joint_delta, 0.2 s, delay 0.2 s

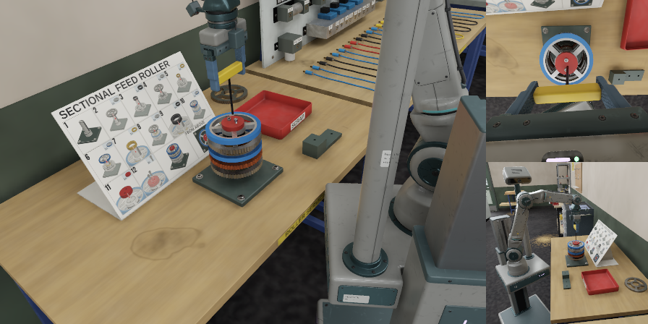R joints -63 14 11 87 -3 79 12, 215 453 296, 0 0 -100, 88 -47 0, 89. Torso joints 459. Base. Camera -630 281 682, 79 15 -59, 13 -99 -7

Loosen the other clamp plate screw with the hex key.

R455506441494516498999490 B500500500
